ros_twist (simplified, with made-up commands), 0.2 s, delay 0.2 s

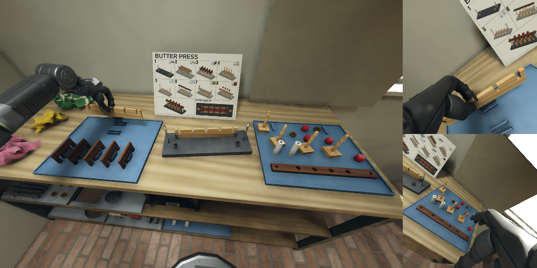R 370 -434 260, 0 0 -100, 100 0 0, 96, tips 15 -12 123, 21 106 124, 4 106 125, -13 107 122, -28 104 102. L 656 476 107, 0 0 -100, -100 0 0, 3, tips 15 -38 125, 24 -56 126, 7 -56 125, -10 -40 59, -21 -40 54. Base. Head 6 37. Camera 154 9 497, 69 8 -72, 10 -99 -1

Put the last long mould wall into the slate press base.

right_twist: {linear: {x: 0.000, y: 0.000, z: 0.000}, angular: {x: 0.00, y: 0.00, z: 0.00}}
right_gripper: {position: 0.096}
right_thumb: {thumb_x: 0.000, thumb_y: 0.000, thumb_z: 0.000}
right_index: {index_x: 0.000, index_y: 0.000, index_z: 0.000}
right_middle: {middle_x: 0.000, middle_y: 0.000, middle_z: 0.000}
right_ring: {ring_x: 0.000, ring_y: 0.000, ring_z: 0.000}
right_little: {little_x: 0.000, little_y: 0.000, little_z: 0.000}
left_twist: {linear: {x: -0.047, y: -0.184, z: 0.114}, angular: {x: 0.00, y: 0.01, z: 0.02}}
left_gripper: {position: 0.000}
left_thumb: {thumb_x: 0.000, thumb_y: 0.000, thumb_z: 0.000}
left_index: {index_x: 0.000, index_y: 0.000, index_z: 0.000}
left_middle: {middle_x: 0.000, middle_y: 0.000, middle_z: 0.000}
left_ring: {ring_x: 0.000, ring_y: 0.000, ring_z: 0.000}
left_little: {little_x: -0.001, little_y: -0.003, little_z: -0.005}
cmd_vel: {linear: {x: 0.000, y: 0.000}, angular: {z: 0.00}}
head: {pan: 0.00, tilt: 0.00}
